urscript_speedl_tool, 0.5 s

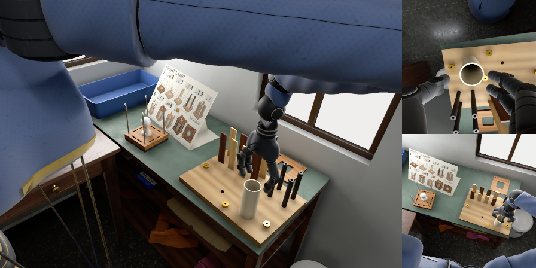R 214 649 712, 0 100 1, -56 0 83, 74, tips 0 -49 177, 15 47 178, -15 48 178. Camera 1611, 3 56 83, 100 -5 0

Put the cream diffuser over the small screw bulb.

speedl(in_tool([0.004, 0.007, 0.036, 0.00, 0.00, 0.00]), a=5)
rq_move(131)
set_thumb([0.000, 0.000, 0.000])
set_index([0.000, 0.000, 0.000])
set_middle([0.000, 0.000, 0.000])
